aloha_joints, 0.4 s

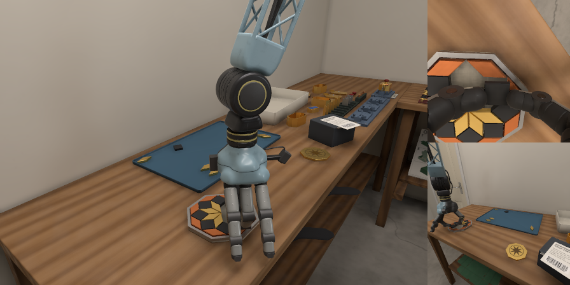R joints -8 48 13 113 -21 22 -78, 622 193 31, -1 3 -100, -40 92 3, 22, tips 0 -26 158, 30 113 166, 0 19 160, -30 113 165. Torso joints 577. Camera 515 715 445, 28 -87 -41, -96 -30 -2
[-0.137, 0.837, 0.220, 1.967, -0.367, 0.380, -1.353, 0.14, 0.000, -0.026, 0.158, 0.030, 0.113, 0.166, 0.000, 0.019, 0.160, -0.030, 0.113, 0.165, 0.577]

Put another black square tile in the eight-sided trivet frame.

[-0.124, 0.850, 0.229, 1.954, -0.370, 0.389, -1.368, 0.04, 0.000, -0.023, 0.157, 0.030, 0.113, 0.165, 0.000, 0.015, 0.159, -0.030, 0.113, 0.166, 0.577]
